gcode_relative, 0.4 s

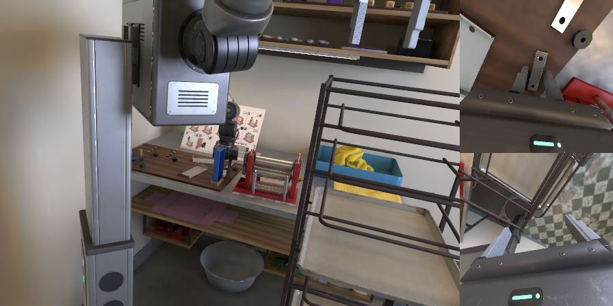R 301 -414 1450, 0 0 -100, 0 -100 0, 110. L 447 402 847, 0 0 -100, 86 -50 0, 33. Base. Camera -226 -862 1423, 46 83 -32, 89 -45 10

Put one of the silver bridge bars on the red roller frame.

T2 G91 G1 X0.4 Y-0.4 Z-0.6 A0.4 B-0.2 C0.0 S0.0
